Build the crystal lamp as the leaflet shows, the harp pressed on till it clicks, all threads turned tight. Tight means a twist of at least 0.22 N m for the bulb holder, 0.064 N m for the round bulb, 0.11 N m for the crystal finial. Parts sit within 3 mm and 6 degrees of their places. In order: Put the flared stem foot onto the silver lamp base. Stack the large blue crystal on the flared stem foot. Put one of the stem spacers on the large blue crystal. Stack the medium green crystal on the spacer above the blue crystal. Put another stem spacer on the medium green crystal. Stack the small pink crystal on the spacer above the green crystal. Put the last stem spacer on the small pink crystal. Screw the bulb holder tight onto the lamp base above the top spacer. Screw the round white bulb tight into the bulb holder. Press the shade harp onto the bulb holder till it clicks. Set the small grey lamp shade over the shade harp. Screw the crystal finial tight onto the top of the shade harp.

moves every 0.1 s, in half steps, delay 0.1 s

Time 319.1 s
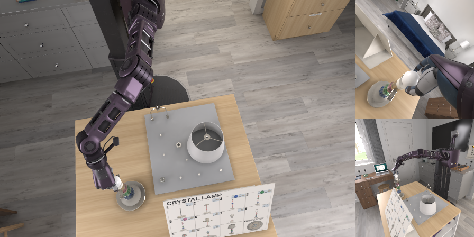C565 R438730299501600500534500406024t511513604i514563605m505536554r492534549l482534544e463672374

Rt506513498i500487497r500501499l500500499
Rt502504500i500496500m500499500r500501500l501500500
Rt500498500i500501500r500500501l500500501
Rt501496500i500503500r500499501
Rt501495500i500505500m500500501
Rt503492500i500509500m500500505r500500502l500500502
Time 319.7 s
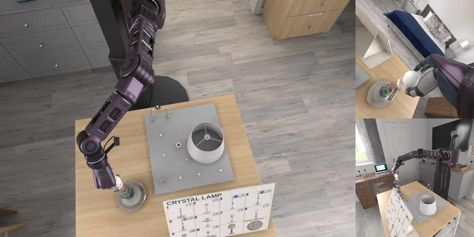C565 R438731299501600500533500406027t510511604i514565606m505536553r492534549l482534544e463672374

Rt502495500i499508500r500500502l500500503
R502498504t502498500i499504500m500500505r500501504
Rm500501505r500500503l500500502
R503498503r500500503
Rl500500501
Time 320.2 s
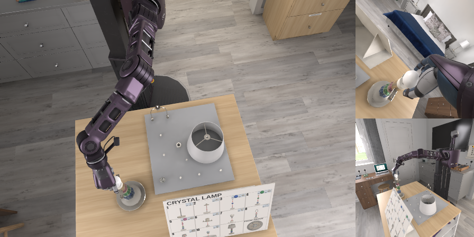C565 R438731299501600500533500406037t512505604i513573606m506536561r492534553l482534548e463672374

Rr500500502l500500501
Rl501499502
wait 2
R502482504
R502458504500504500500
R505446513500514500500
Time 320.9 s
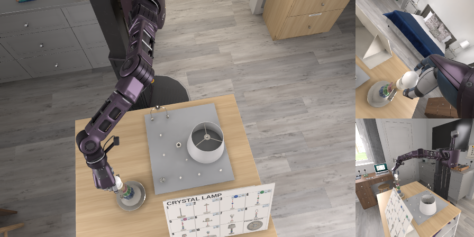C565 R438730299501600500534500406037t513505604i513573606m505537562r492534556l483533550e463671374

R510450524500528500500t500501500
R515460537500536500500t500505500i500497499
R517470547501540502500e568456529
R517480552501540502500t500505500i500496500e567462531
R517488553500540500500t499500500
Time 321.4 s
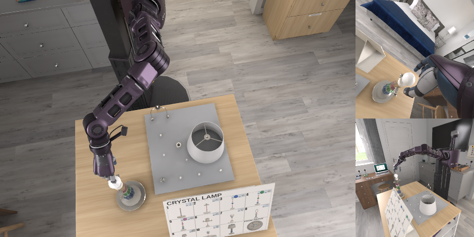C565 R440718307501600500506499400031t513509604i513570605m505537562r492534556l483533550e476661379

R520494554500540500500t500505500i500494500r500500499
R520496554501538502500t500503500i500497500r499500500
R518498555503538501500t500507500i500494500r500500499
R518500555502540499500t500501500i500499500r500500501
R516504556500540500500t500499500i500501500
